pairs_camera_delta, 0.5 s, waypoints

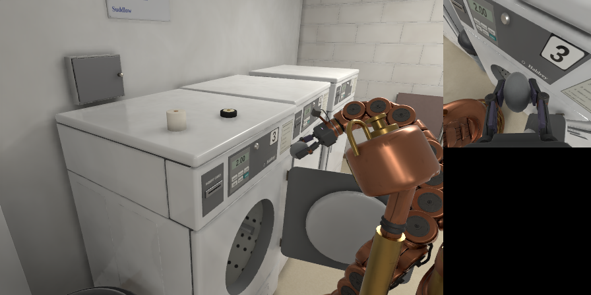R 272 11 988, -81 54 23, -9 -51 86, 44. Camera 1364, 0 -93 -37

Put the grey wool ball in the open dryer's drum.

position x=-4 y=+92 z=+26 rotation rx=-4.4 ry=-2.5 rz=-8.6 grip=-6
